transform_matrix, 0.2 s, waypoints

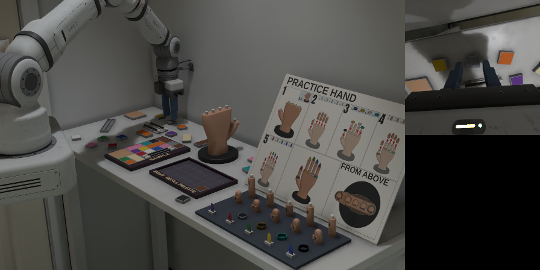R 564 441 33, 0 1 -100, 21 -98 -1, 37. Base. Camera -34 -1532 737, 31 88 -35, 94 -35 -4
matrix: 0.977 0.213 -0.002 0.564 0.213 -0.977 0.007 0.441 -0.001 -0.008 -1.000 0.033; gripper: 0.037
base: 0.000 0.000 0.000

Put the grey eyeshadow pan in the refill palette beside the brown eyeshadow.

matrix: 0.977 0.213 -0.002 0.564 0.213 -0.977 0.008 0.441 -0.001 -0.008 -1.000 0.031
